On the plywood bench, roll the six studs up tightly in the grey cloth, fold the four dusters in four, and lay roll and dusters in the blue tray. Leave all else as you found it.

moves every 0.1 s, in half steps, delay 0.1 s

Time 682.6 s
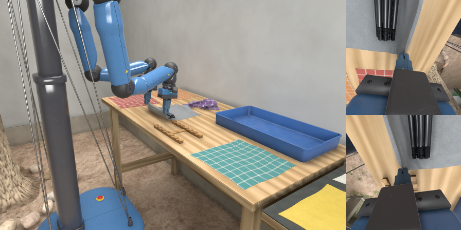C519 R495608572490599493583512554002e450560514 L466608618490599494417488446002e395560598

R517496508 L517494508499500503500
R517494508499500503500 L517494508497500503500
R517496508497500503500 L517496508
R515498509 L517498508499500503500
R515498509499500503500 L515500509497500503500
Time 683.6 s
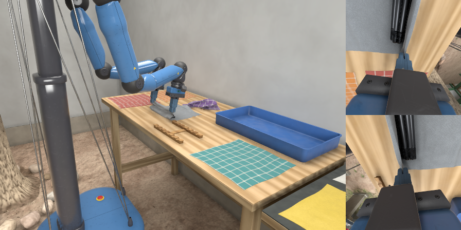C519 R504607577483598489582520553002e460557524 L474607622483598490418480447002e408557603

R510506507495500504500 L512508508495500504500
R510506507498500505500 L511506506496500506500
R510508507498500505500 L509508505498500505500
R509508505496500506500 L507508506498500505500
R508508503496500506500 L506508504496500506500
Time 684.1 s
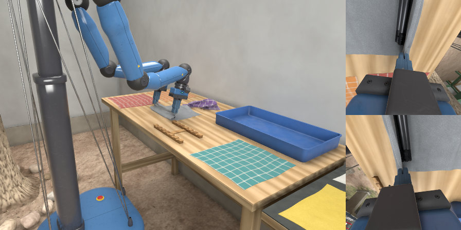C519 R507610579478597486581526553002e464554528 L477610624478597486419474448002e414555605

R506508504496500506500 L506508504496500506500
R504508505496500506500 L504508505496500506500
R503508503496500506500 L506506504496500506500
R505506502495500509500 L503506503493500510500
R505504502492500512500 L503506501492500512500
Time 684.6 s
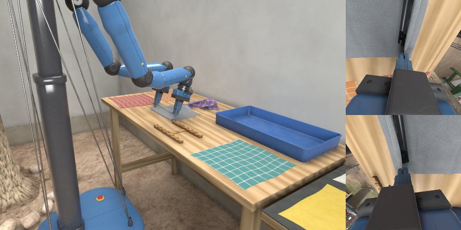C519 R508612580473595482579532551002e469552532 L478612625473595483420468449002e419552608

R503502503490500513500 L503504501491500515500
R501502502489500516500 L503502501489500516500
R500504500490500517500 L503502501489500516500
R503502501489500516500 L503504501489500516500
R503502501490500513500 L503502501491498515500
